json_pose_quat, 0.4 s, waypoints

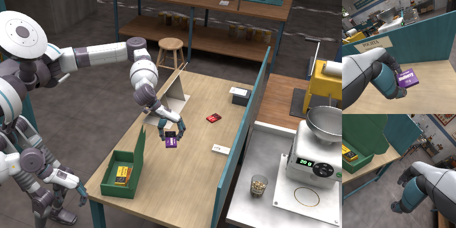R 558 -359 993, 6 -9 -99, 95 32 3, 64, tips 21 15 153, 30 100 155, 6 100 155. L 824 115 1055, 16 -16 -97, -91 -41 -8, 49, tips 21 -16 153, 30 -86 155, 5 -86 155. Base. Camera 1245 -1074 2135, -27 75 -60, 93 36 3
{"right": {"position": [0.558, -0.359, 0.993], "rotation": [0.050, 0.583, 0.811, -0.019], "gripper": 0.064, "thumb": [0.021, 0.015, 0.153], "index": [0.030, 0.100, 0.155], "middle": [0.006, 0.100, 0.155]}, "left": {"position": [0.824, 0.115, 1.055], "rotation": [0.025, 0.833, -0.541, 0.110], "gripper": 0.049, "thumb": [0.021, -0.016, 0.153], "index": [0.030, -0.086, 0.155], "middle": [0.005, -0.086, 0.155]}, "base": [0.000, 0.000, 0.000]}

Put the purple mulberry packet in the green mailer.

{"right": {"index": [0.030, 0.100, 0.154]}, "left": {"position": [0.713, 0.055, 1.132], "rotation": [0.031, 0.814, -0.570, 0.106], "gripper": 0.035, "thumb": [0.022, -0.033, 0.151], "index": [0.030, -0.076, 0.153], "middle": [0.006, -0.081, 0.154]}}
